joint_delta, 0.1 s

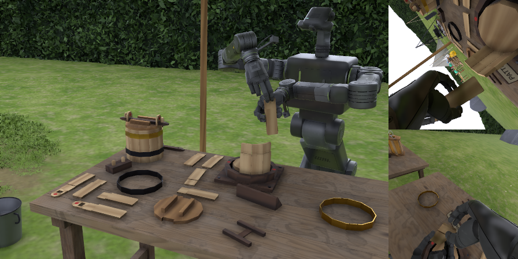R joints 105 18 -77 65 104 -75 21, 555 14 344, -30 22 -93, 80 59 -12, 20, tips 15 30 124, 24 64 125, 6 65 125, -10 40 66, -22 39 59. L joints 93 14 -95 114 13 -98 5, 524 14 262, 78 59 -17, -57 80 17, 38, tips 15 -20 124, 24 -73 125, 7 -73 125, -10 -42 56, -22 -42 51. Torso joints 279. Base. Camera 1741 614 638, -75 -59 -31, -62 78 0

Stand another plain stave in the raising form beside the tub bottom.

R484508497528490515513491t500504500i500496500m500495500r500500499l500500500 L500500500500500500500485t501490498i499506499m500505499r500500500l500500500 B500500500
